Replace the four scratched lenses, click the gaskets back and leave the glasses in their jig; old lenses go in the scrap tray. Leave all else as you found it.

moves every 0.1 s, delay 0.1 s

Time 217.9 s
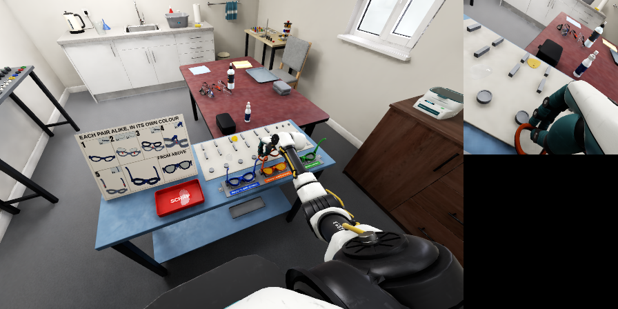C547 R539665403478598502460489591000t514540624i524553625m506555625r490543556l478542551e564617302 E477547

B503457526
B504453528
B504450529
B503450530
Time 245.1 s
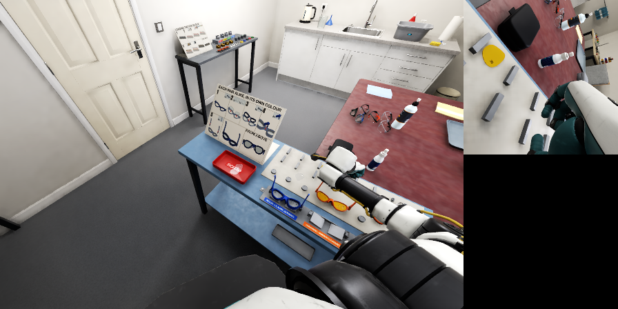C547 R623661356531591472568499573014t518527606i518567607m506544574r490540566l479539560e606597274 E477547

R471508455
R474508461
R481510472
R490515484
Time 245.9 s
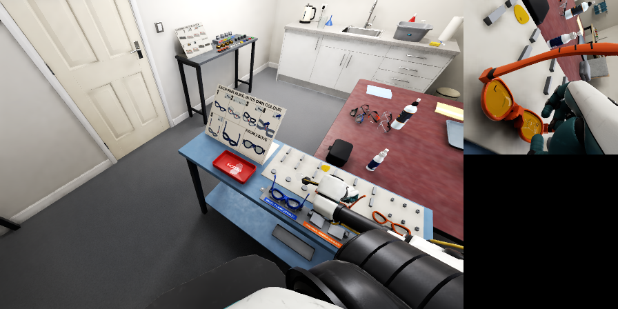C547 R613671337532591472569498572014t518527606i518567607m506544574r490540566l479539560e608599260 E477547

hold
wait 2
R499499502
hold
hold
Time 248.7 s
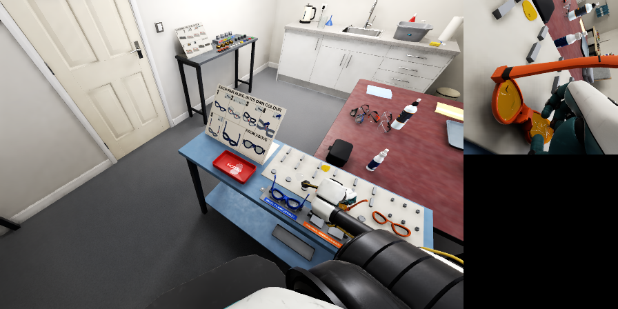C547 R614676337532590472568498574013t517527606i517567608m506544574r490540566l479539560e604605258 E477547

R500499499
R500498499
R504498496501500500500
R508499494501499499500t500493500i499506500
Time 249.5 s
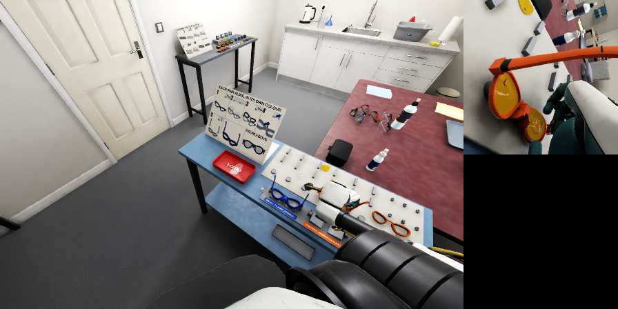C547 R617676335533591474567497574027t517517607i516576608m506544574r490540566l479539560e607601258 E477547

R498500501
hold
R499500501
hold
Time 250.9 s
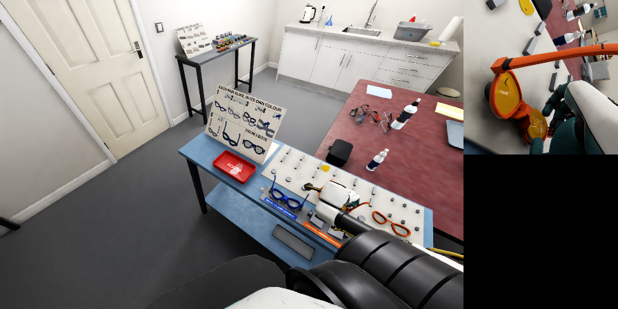C547 R617676335533591474567497574019t516523607i517570608m506544574r490540566l479539560e607602257 E477547

Rt500502499i501495498m500500497r500500497
Rt500503499r500500497l501500497
Rm500500497r500500497
R499500500t500503499m500500497r500500497l501501497
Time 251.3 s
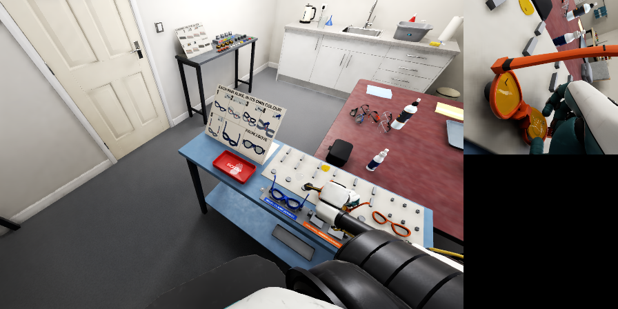C547 R617676335533591474567497574018t517523606i517570608m506544572r490540564l479539558e607602257 E477547

Ri501495498m500500497r500500497
Rm500500497r500500497l500500498
Rm500500497l500500498
hold
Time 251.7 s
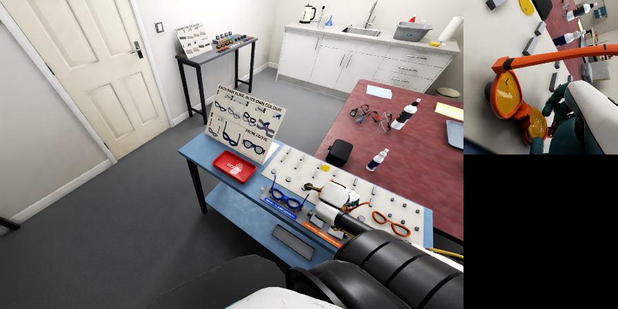C547 R617676335533591474567497574018t517524606i517570608m506544568r490540560l479540555e607602258 E477547

Rm500500497r500501498l500501498
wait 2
R499498500m500501500r499502499l500501499
R499497499499500499500
R501496499498500497500
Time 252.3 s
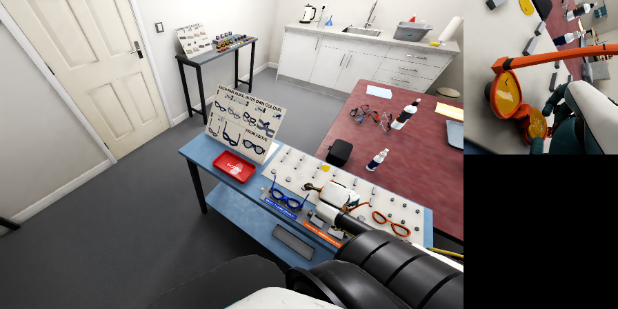C547 R617676335533591474567497574019t517523606i517570608m506544565r490542557l478541552e607602258 E477547

R501495498497500495500
R500492499497500496500
R499488500498500497500
R497479503
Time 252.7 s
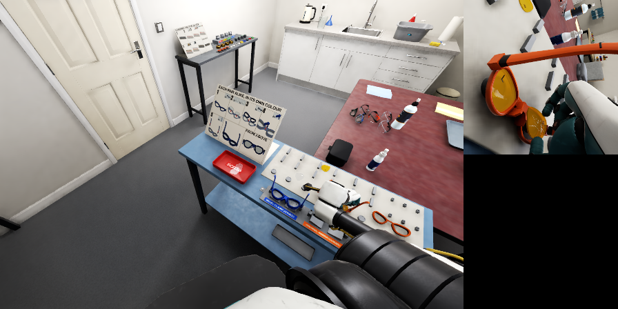C547 R618674335537588471567496574019t517523606i517570608m506545565r490542557l478541552e606603258 E477547

R495473506
R500475513
R507482520
R517487531
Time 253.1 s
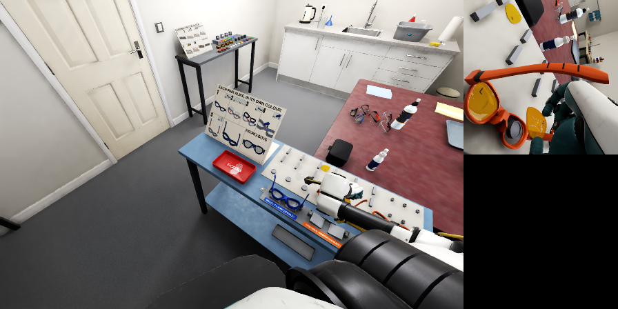C547 R618666338538587470567496574019t517523606i517570608m506545565r490542557l478541552e611594263 E477547

R524489539
R527490542
R526491539
R521492532
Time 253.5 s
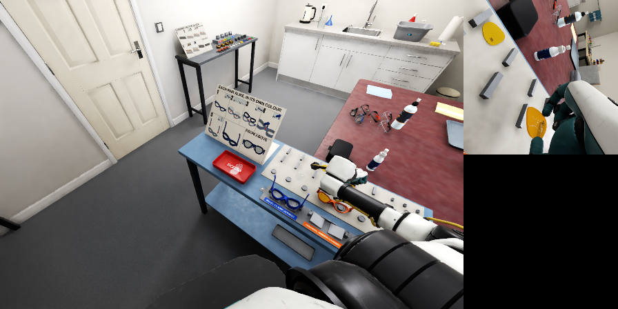C547 R627662353538587470567497574019t517523606i517570608m506545565r490542557l478541552e608596270 E477547

R514494522
R506496511
hold
R500498500
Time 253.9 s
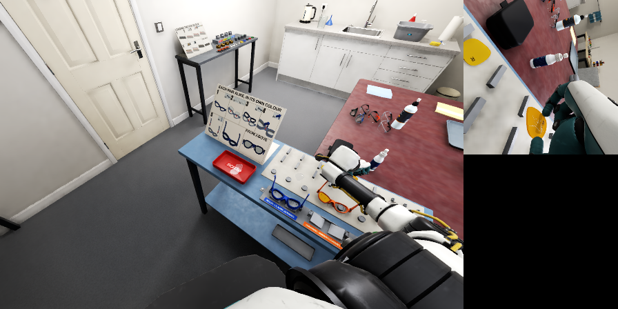C547 R633660360538587470567497574019t517523606i517570608m506545565r490542557l478541552e602601277 E477547

hold
hold
B503501500
B512505500
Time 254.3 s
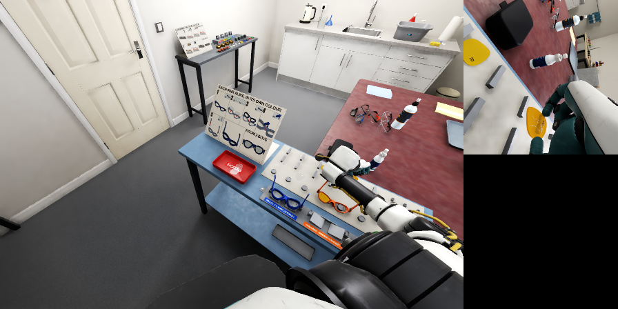C547 R633660361538587470567496574019t517523606i517570608m506545565r490542557l478541552e602602277 E477547

B521509501
R495498503 B524511501
B519508501
hold
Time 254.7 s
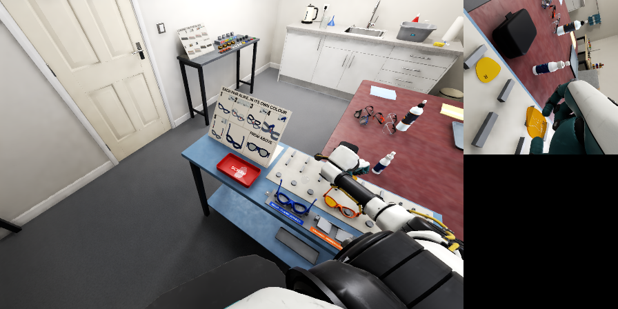C547 R632660361538587470567496574019t517523606i517570608m506545565r490542557l478541552e603602276 E477547

hold
hold
hold
hold
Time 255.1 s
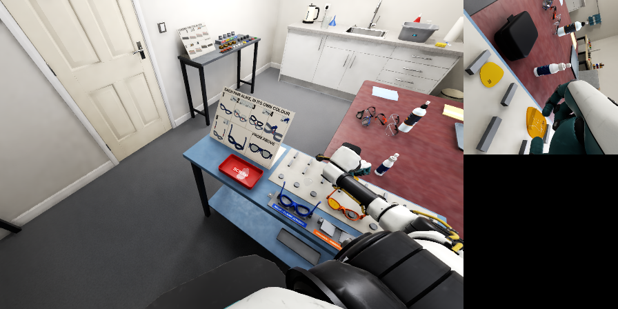C547 R633660361538588470567496574019t517523606i517570608m506545565r490542557l478541552e602601277 E477547

hold
hold
hold
hold
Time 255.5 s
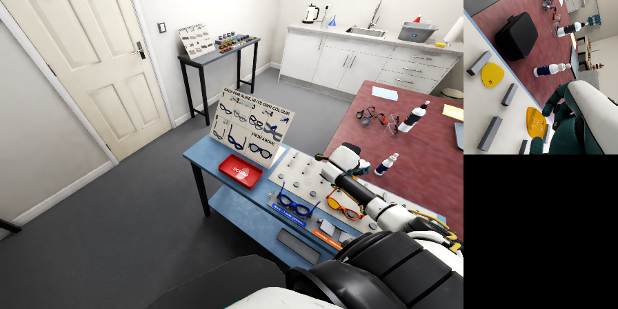C547 R633660361538587470567496574019t517523606i517570608m506545565r490542557l478541552e602602276 E477547

hold
hold
R489498501500496500500
R479498504500491500500
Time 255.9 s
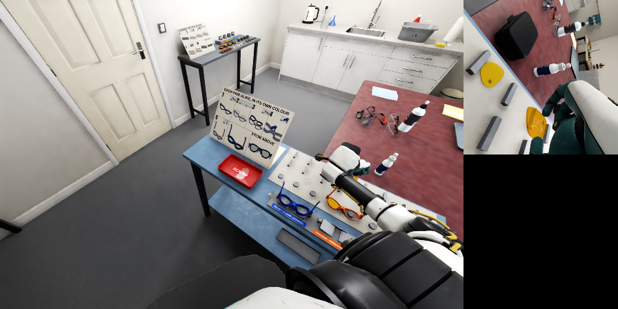C547 R633660361538587470567496574019t517523606i517570608m506545565r490542557l478541552e602602277 E477547

R467498506500486500500
R460498507500483501500
R456498508500481501500
R455498509500480501500
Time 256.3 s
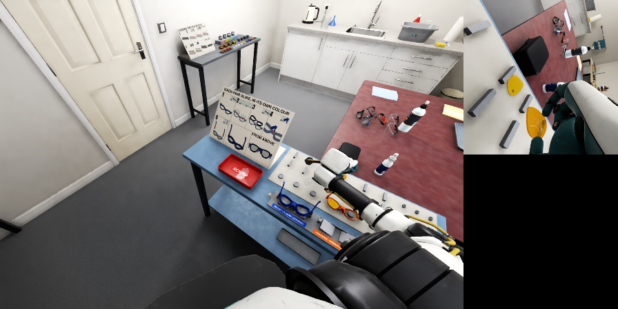C547 R620660364543588478550497586019t517523606i517570608m506545565r490542557l478541552e601604274 E477547

R455499509499480501500
R454499509499479501500
R454499509500479501500
R455498509500480501500
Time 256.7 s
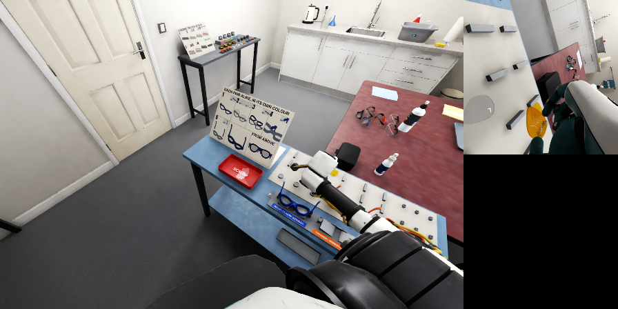C547 R604660367546588489527498596019t517523606i517570608m506545565r490542557l478541552e597610272 E477547

R455498509500480501500
R455498509500480501500
R455499509500480501500
R456499509500480501500
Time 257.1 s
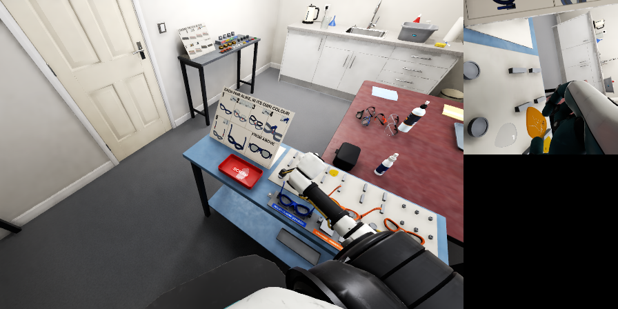C547 R584660372547588503496498600019t517523606i517570608m506545565r490542557l478541552e590617270 E477547

R455499509500479501500
R456499509500480501500
R456499509500480501500
R456498509500480501500
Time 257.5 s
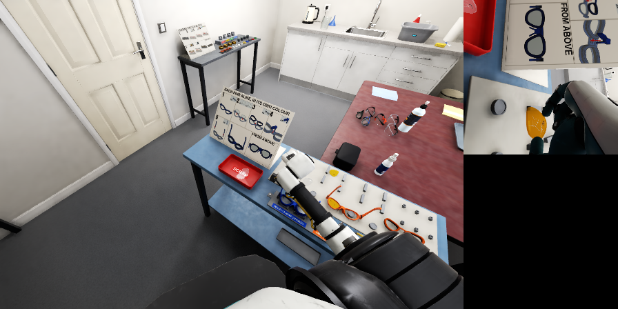C547 R567660376543589516469498595019t517523606i517570608m506545565r490542557l478541552e580624270 E477547

R456498509500480501500
R456498509500480501500
R456499509500479501500
R456499509500479501500
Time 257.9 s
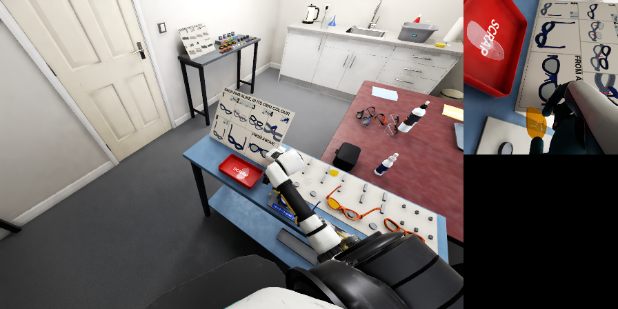C547 R549660380536589527443498582019t517523606i517570608m506545565r490542557l478541552e570628272 E477547

R457498509499480501500
R457498509499480501500
R456498509500480501500
R457499509500480501500
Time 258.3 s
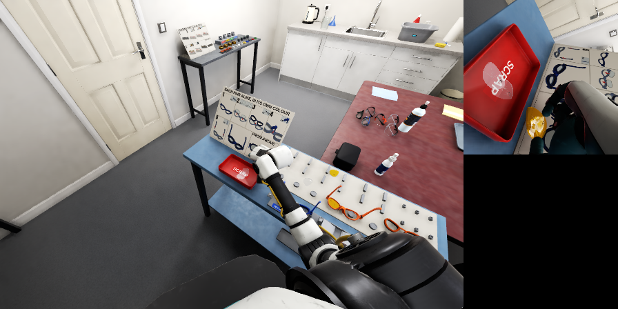C547 R531660384527590535422498563019t517523606i517570608m506545565r490542557l478541552e559630277 E477547

R459499509500480501500
R462501509500480501500
R472508508500482501500
R483515507500484501500
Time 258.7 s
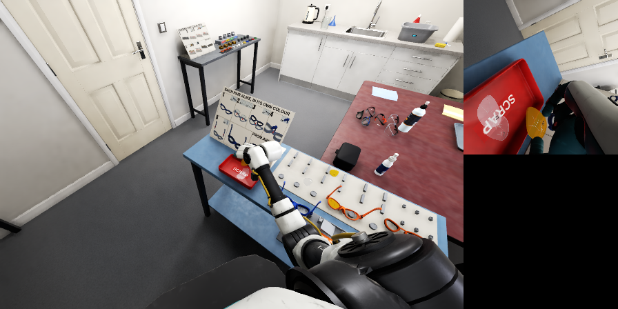C547 R515661388515590541408497540019t517523606i517570608m506545565r490542557l478541552e549630284 E477547

R494519505500487501500
R499516504500490501500
R501509501
hold
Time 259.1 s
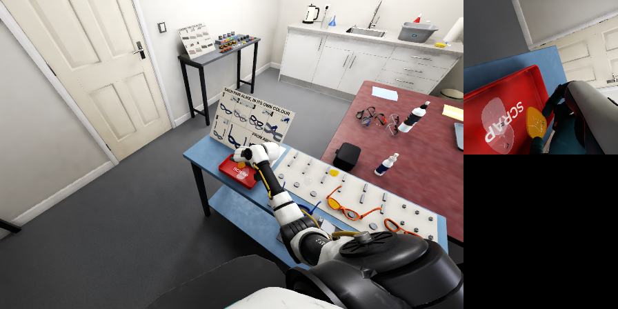C547 R512668390507590542403497524019t517523606i517570608m506545565r490542557l478541552e548628289 E477547

hold
hold
hold
hold
R500499498
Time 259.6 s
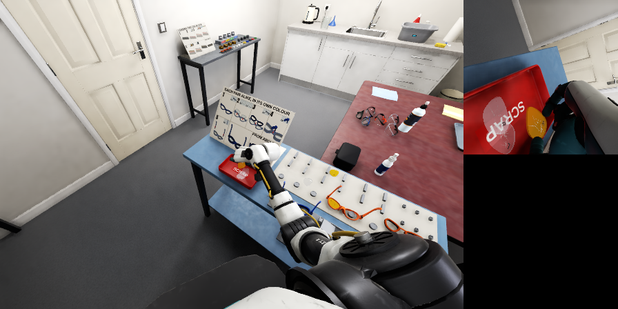C547 R512669390507590542403497524019t517523606i517570608m506545565r490542557l478541552e548627289 E477547

hold
hold
hold
R497507501500499500500
R495516503499499499500
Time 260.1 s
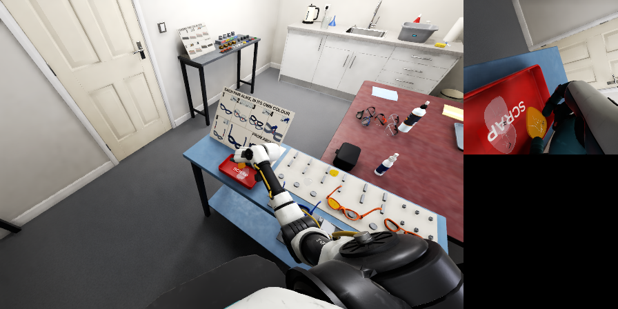C547 R513669390507590542403496524019t517523606i517570608m506545565r490542557l478541552e548627289 E477547

R495520502
R498517501
R499510499
hold
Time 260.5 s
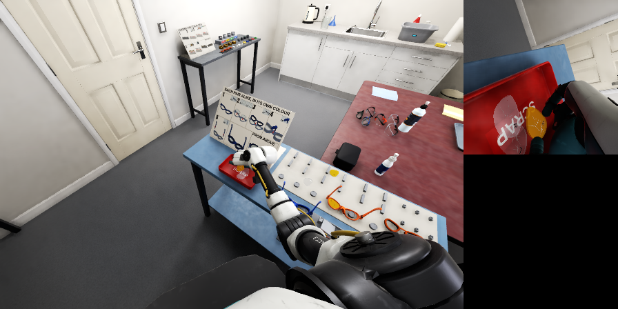C547 R511676391508591541403498523019t517523606i517570608m506545565r490542557l478541552e545627290 E477547

hold
hold
hold
R499500499
R500501499
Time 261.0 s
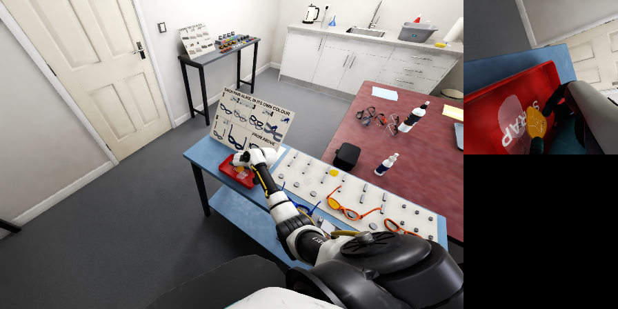C547 R511677391507591542403498523019t517523606i517570608m506545565r490542557l478541552e545627290 E477547

R500502499
R500502499
R499502499
hold
